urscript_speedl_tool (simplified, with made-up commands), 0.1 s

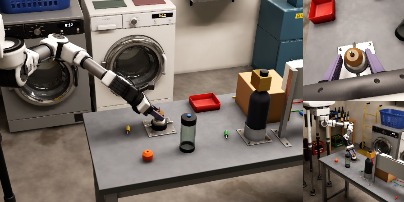R 32 961 1468, 68 70 21, 29 0 -96, 53. Base. Camera 1029, 0 52 85, 100 0 0

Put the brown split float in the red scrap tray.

speedl(in_tool([0.000, 0.000, 0.000, 0.00, 0.00, 0.00]), a=5)
rq_move(172)
set_base([0.000, 0.000, 0.00])
